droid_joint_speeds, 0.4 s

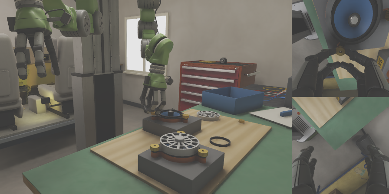R joints 53 -24 96 45 129 147 109, 357 -503 284, 15 2 -99, 78 -61 11, 126, tips 18 -74 147, 18 74 147, -18 74 147, -18 -74 147. L joints -41 -15 56 59 47 -116 -111, 375 -109 100, -4 -17 -98, 98 -20 0, 18, tips 18 17 146, 18 -17 146, -18 -6 143, -18 7 143. Torso joints 813. Base. Camera 907 -726 351, -65 72 -23, 74 67 1

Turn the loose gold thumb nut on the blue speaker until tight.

[0.00, -0.01, 0.01, 0.01, 0.00, 0.00, 0.00, 0.00, 0.000, 0.000, 0.000, 0.000, 0.000, 0.000, 0.000, 0.000, 0.000, 0.000, 0.000, 0.000, 0.00, 0.23, -0.14, -0.09, 0.30, -0.47, -1.51, 0.97, 0.000, 0.000, 0.000, 0.000, 0.000, 0.000, 0.000, 0.000, 0.000, 0.000, 0.000, 0.000, 0.000, 0.000, 0.000, 0.000]
